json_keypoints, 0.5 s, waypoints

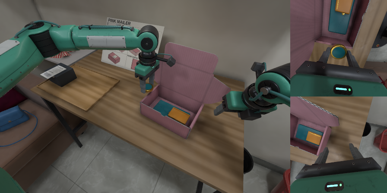R 629 -259 157, 33 17 -93, 45 -89 -1, 71. L 625 67 134, 0 0 -100, -100 4 0, 55. Base. Camera 228 -169 523, 61 38 -70, 53 -85 0
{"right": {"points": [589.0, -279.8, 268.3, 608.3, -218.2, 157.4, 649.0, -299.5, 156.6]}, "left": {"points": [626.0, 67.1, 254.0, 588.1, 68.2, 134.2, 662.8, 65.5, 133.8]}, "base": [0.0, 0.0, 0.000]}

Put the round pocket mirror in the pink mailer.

{"right": {"points": [588.8, -280.2, 267.8, 608.1, -218.6, 156.9, 648.8, -299.8, 156.1]}, "left": {"points": [631.7, -14.4, 236.6, 597.6, -13.2, 116.5, 666.3, -17.5, 116.7]}, "base": [0.1, 0.1, 0.000]}
